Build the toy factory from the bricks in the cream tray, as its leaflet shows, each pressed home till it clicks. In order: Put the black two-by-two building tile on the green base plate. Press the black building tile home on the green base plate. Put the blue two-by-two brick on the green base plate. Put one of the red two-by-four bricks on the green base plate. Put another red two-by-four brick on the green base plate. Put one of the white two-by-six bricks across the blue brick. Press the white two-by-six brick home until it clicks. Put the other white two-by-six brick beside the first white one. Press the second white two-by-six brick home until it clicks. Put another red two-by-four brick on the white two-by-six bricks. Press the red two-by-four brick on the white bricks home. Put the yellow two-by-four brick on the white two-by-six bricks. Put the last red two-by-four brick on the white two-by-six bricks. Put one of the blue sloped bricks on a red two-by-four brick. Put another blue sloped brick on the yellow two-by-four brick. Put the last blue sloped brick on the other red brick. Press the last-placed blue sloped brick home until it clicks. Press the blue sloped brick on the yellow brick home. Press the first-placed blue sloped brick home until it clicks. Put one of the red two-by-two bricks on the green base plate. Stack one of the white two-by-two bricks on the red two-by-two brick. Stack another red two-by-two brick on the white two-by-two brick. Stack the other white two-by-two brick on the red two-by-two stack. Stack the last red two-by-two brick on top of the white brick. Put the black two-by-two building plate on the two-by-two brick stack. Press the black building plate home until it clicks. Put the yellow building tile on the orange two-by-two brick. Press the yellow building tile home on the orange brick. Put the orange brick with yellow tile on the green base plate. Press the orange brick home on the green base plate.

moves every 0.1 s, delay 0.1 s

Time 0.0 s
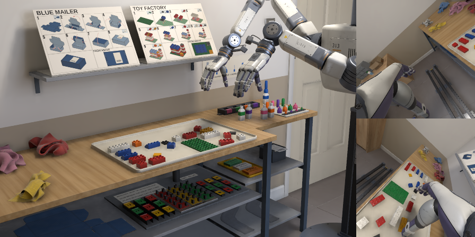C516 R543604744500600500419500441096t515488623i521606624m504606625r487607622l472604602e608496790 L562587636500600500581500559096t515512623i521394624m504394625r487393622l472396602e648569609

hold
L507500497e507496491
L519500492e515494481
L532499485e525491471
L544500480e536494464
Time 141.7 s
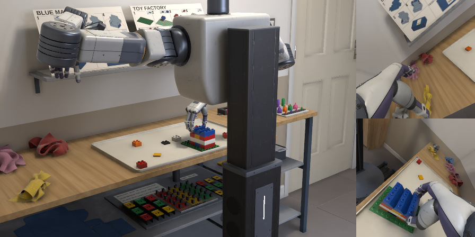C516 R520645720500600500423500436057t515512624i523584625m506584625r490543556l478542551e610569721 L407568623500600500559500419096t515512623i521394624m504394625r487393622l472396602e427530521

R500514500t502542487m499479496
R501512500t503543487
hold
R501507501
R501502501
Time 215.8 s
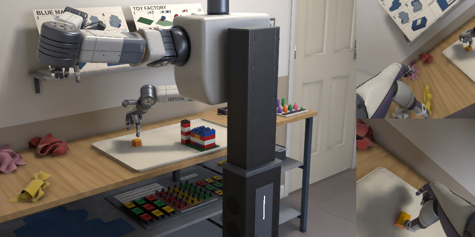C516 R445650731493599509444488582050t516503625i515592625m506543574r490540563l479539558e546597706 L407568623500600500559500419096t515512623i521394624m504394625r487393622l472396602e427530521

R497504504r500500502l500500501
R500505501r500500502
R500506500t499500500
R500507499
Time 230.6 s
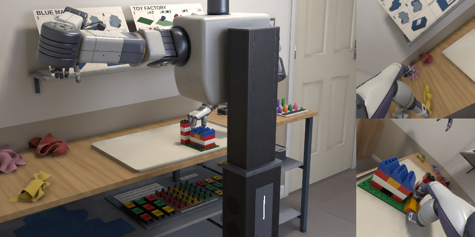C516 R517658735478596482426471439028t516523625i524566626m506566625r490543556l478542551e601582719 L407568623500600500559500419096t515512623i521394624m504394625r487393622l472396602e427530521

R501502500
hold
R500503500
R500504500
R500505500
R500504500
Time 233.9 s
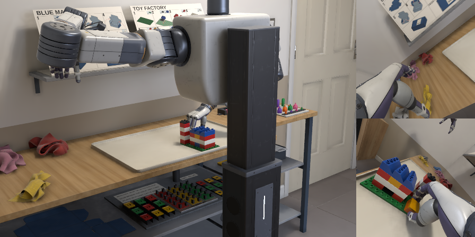C516 R517658735479596481429472435028t516524625i524566626m507567625r490543556l478542551e598582720 L407568623500600500559500419096t515512623i521394624m504394625r487393622l472396602e427530521

R499499500500495501500
R499501500
R499501500
R498501500
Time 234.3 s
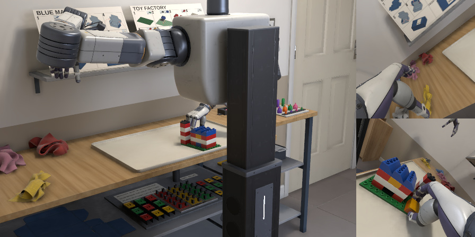C516 R517658735480596480433471431028t515524625i524566626m507567626r490543556l478542551e596583720 L407568623500600500559500419096t515512623i521394624m504394625r487393622l472396602e427530521

hold
R498501499
R499501498
hold
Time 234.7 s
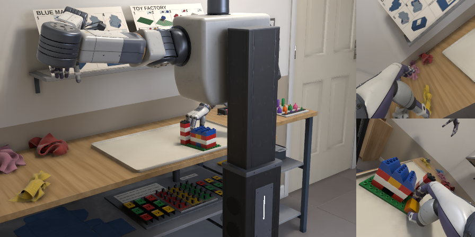C516 R516658735480596480433471431028t515524625i524566626m507567626r490543556l478542551e596583720 L407568623500600500559500419096t515512623i521394624m504394625r487393622l472396602e427530521

R500502499
R501502499
R500502499
R499503499
R499504499
R500505499
R500504499
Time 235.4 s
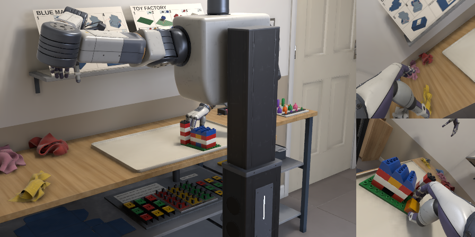C516 R516659735480596480433471431028t515524625i524566626m507567626r490543556l478542551e596583720 L408568623500600500559500419096t515512623i521394624m504394625r487393622l472396602e427530521

R499502499t499514497m499495498
hold
hold
hold
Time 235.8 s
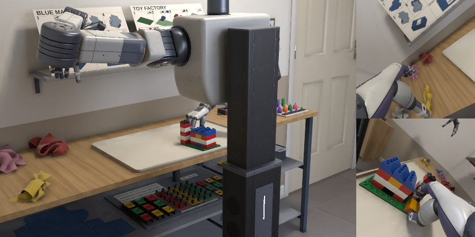C516 R516659735480596480433471431028t515524625i524566626m506567625r490543556l478542551e596583720 L408568623500600500559500419096t515512623i521394624m504394625r487393622l472396602e427530521

R499501500t500510498i499493499m500496499
Rt500504499i500498499m500499499
Rt500499500i500501500m500501500
R500499499t500497500i500503500m500503500
R500494499t499495500i500505500m500505500
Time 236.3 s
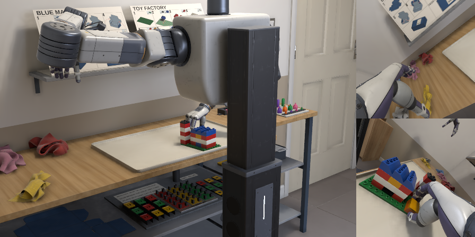C516 R516658735480596480433471431032t515521625i524568626m507568625r490543556l478542551e596583720 L407568623500600500559500419096t515512623i521394624m504394625r487393622l472396602e427530521

R501488501i500507500m500505500r500498504l500498504
R504483505i500505500r500499504l500499503
R507480507500501499500t500501500i500502499r500498507l501498505
R505479505500503499500t500502500l501499503
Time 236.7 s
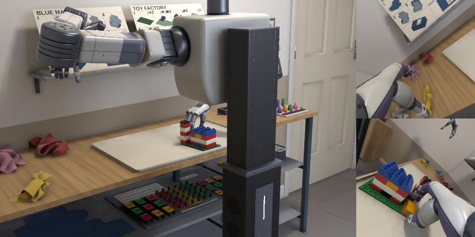C516 R518652736480596480433472432040t515518625i524574626m507573625r490541561l478540554e599580721 L407568623500600500559500419096t515512623i521394624m504394625r487393622l472396602e427530521

R501480501501506499500r500499505e516485502
R498481499502515497500r500500502l500500502
R495482499504525495500r500500502
R492486498504529493500l500500502
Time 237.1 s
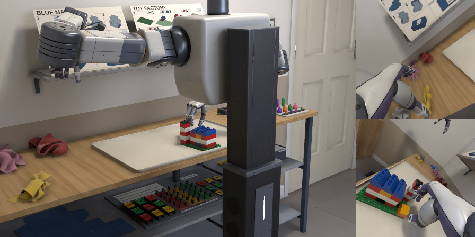C516 R517644737481597487418477447039t515520625i524574625m507573625r490540565l478539558e609573721 L407568623500600500559500419096t515512623i521394624m504394625r487393622l472396602e427530521

R489491497504530492500
R487497498503528493500l500500502
R487503499502527494500
R489507499501526494500
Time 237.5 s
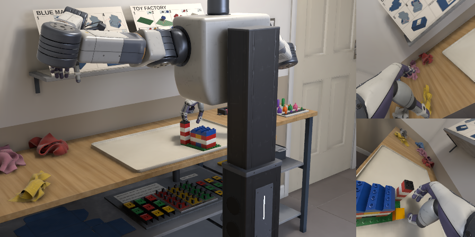C516 R513642736489599498402489484039t515520625i524574625m507573625r490540566l478539560e613567721 L407568623500600500559500419096t515512623i521394624m504394625r487393622l472396602e427530521

R492510498500525494500e495501502
R494512499500523494500i500499500l501500500e496514497
R496514500500521494500e496521494
R498514501500516496500
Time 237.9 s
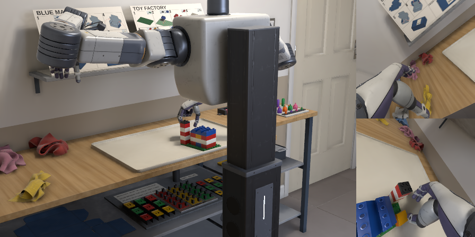C516 R510647736498600500401498517038t515520625i524573625m507573625r490540566l479539560e611571720 L407568623500600500559500419096t515512623i521394624m504394625r487393622l472396602e427530521

R499513501500508498500
R500513501500503499500
R500512500
R500511500
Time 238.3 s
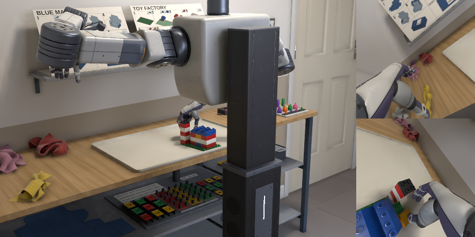C516 R510652736500600500403500524038t515520625i524573625m507573625r490540566l479539560e610575719 L407568623500600500559500419096t515512623i521394624m504394625r487393622l472396602e427530521

R500511500
R500511500
R502514500
R502516500t500501500
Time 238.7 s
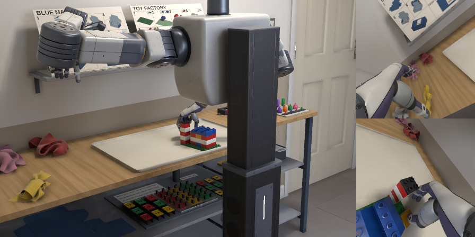C516 R509654736500600500403500525039t515519624i524573625m507573625r490540566l479539560e608576719 L408568623500600500559500419096t515512623i521394624m504394625r487393622l472396602e427530521

R502517500
R503517500t500502500
hold
R503514500t500503501
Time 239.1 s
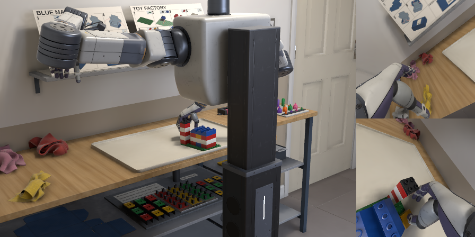C516 R509655736501600500403501525040t515518624i524573625m507573625r490540566l479539560e608576720 L408568622500600500559500419096t515512623i521394624m504394625r487393622l472396602e427530521

R503508500t500504501
R503501500
R502494501t501503501
R501489501
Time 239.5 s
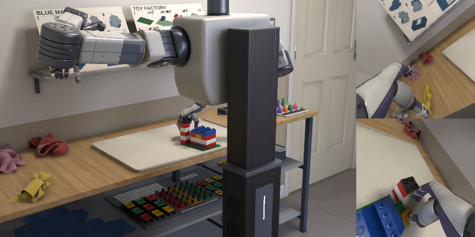C516 R510654736501600500403501524036t515522625i524573625m507573625r490540566l479539560e609576719 L407568623500600500559500419096t515512623i521394624m504394625r487393622l472396602e427530521

Rt500499500
R500496499
Rt500498500
Rt500499500
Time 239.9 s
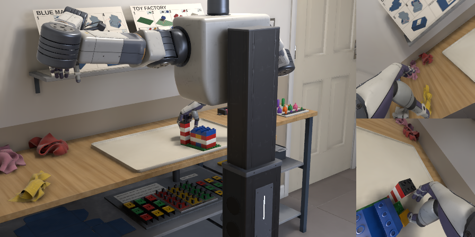C516 R510651736500600500403500524037t515521625i524573625m507573625r490540566l479539560e610575719 L407568623500600500559500419096t515512623i521394624m504394625r487393622l472396602e427530521

hold
R500499500t500497500i500503501m500503500
R500490500t500485500i500515501m500515500
R500479500t500479500i500521500m500521500
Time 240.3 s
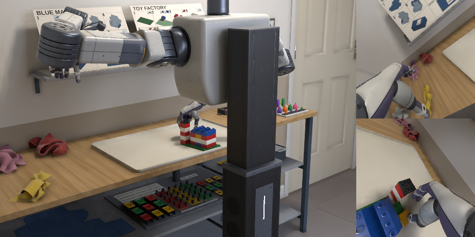C516 R510650736500600500403500524047t515516625i524578626m507578626r490540566l479539560e610574720 L407568623500600500559500419096t515512623i521394624m504394625r487393622l472396602e427530521

R501466500500502500500
R503455500500505500500t500491499
R506452499500511500500
R509454499500516500500
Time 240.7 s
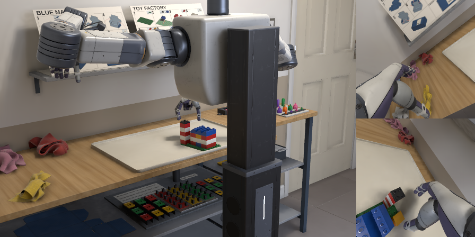C516 R511633736500600500405500532080t515500624i524594625m507595625r490540566l479539560e615568720 L407568623500600500559500419096t515512623i521394624m504394625r487393622l472396602e427530521

R513461499500518500500
R518465500500518500500
R524474499499518500500
R530481499499518500500
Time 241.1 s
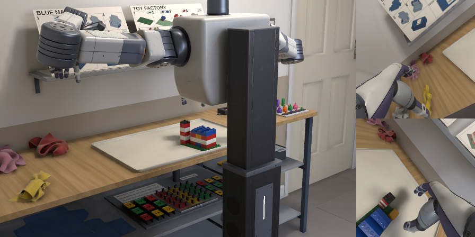C516 R519618736499600500417499556080t515499624i524594625m507595625r490540566l479539560e622562717 L407568623500600500559500419096t515512623i521394624m504394625r487393622l472396602e427530521

R535490498500518500500
R537496498500518500500
R535500498499515499500
R530500499499512499500
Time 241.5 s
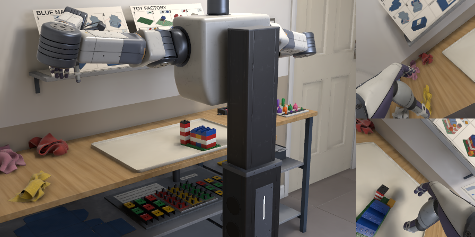C516 R534615735499600500434500575080t515499624i524594625m507595625r490540566l479539560e633554711 L407568623500600500559500419096t515512623i521394624m504394625r487393622l472396602e427530521

R522501499500508500500
R516502499500505500500
R509501499500503500500
hold
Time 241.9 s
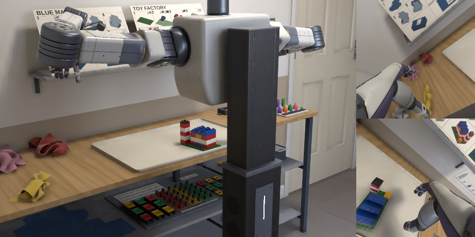C516 R541615734499600500441499581080t515499624i524594625m507595625r490540566l479539560e637549707 L407568623500600500559500419096t515512623i521394624m504394625r487393622l472396602e427530521

hold
hold
hold
hold
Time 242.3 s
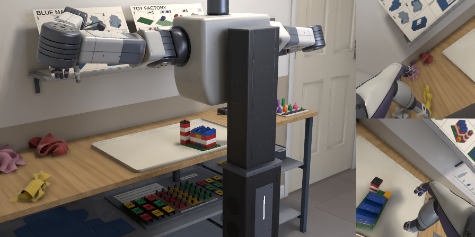C516 R541615734499600500441500581080t515499624i524594625m507595625r490540566l479539560e637549707 L407568623500600500559500419096t515512623i521394624m504394625r487393622l472396602e427530521

hold
hold
hold
hold
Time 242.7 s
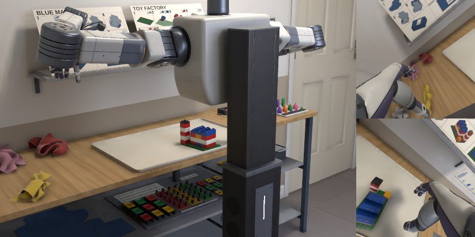C516 R541615734499600500441500581080t515499624i524594625m507595625r490540566l479539560e637549707 L407568623500600500559500419096t515512623i521394624m504394625r487393622l472396602e427530521

hold
hold
hold
hold
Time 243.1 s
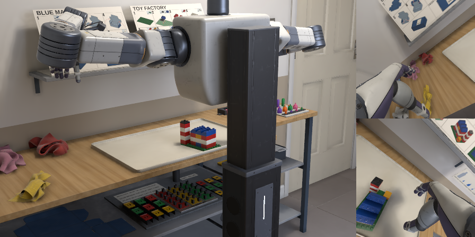C516 R541615734499600500441500581080t515499624i524594625m507595625r490540566l479539560e637549707 L407568623500600500559500419096t515512623i521394624m504394625r487393622l472396602e427530521

done
